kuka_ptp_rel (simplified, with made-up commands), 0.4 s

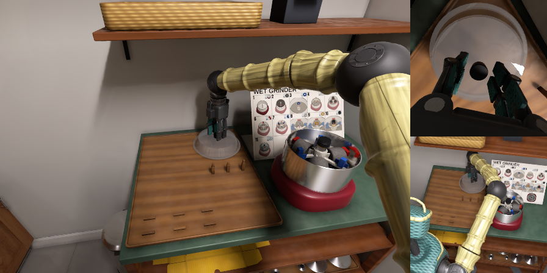R joints 115 5 50 68 -51 -70 89, 892 64 75, 0 -1 -100, -68 -73 0, 48. Torso joints 560. Base. Head 8 34. Camera 138 12 567, 82 11 -56, 14 -99 0

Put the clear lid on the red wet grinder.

PTP_REL {A1 -0.04, A2 0.00, A3 -0.02, A4 -0.04, A5 0.01, A6 0.02, A7 -0.06}
GRIP(7.6)
